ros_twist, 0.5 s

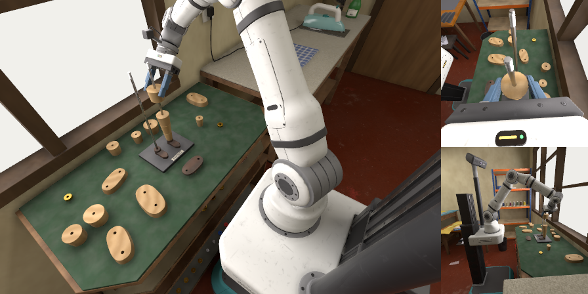R 588 -43 1041, -7 70 -71, 100 9 0, 54. Base. Camera 48 319 1443, 40 -53 -75, -81 -58 -2

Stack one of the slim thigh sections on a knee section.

twist: {linear: {x: 0.001, y: 0.000, z: -0.115}, angular: {x: 0.00, y: 0.00, z: 0.00}}
gripper: {position: 0.046}
cmd_vel: {linear: {x: 0.000, y: 0.000}, angular: {z: 0.000}}
